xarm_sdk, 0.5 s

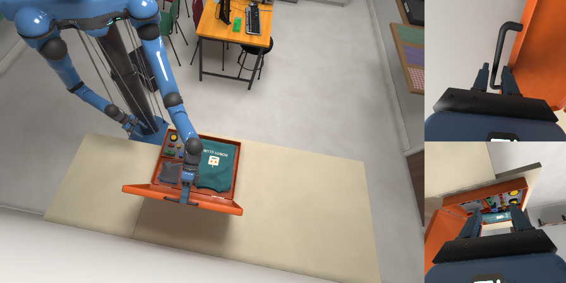R 320 14 186, 35 51 -79, -82 57 0, 62. L 873 155 493, 75 -43 -50, -43 26 -87, 29. Base. Camera 1042 169 1377, -39 19 -90, 33 94 5
right.set_servo_cartesian([320.4, 13.8, 186.1, 180.0, 38.2, -124.7])
right.set_gripper_position(563)
left.set_servo_cartesian([873.3, 155.3, 493.1, -120.0, 0.4, -120.3])
left.set_gripper_position(265)
base.move(0.0, 0.0, 0.0)

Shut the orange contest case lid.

right.set_servo_cartesian([320.4, 13.8, 185.9, 180.0, 38.2, -124.7])
left.set_servo_cartesian([883.1, 150.0, 486.5, -120.0, 0.4, -120.2])
base.move(-0.2, -0.1, 0.0)
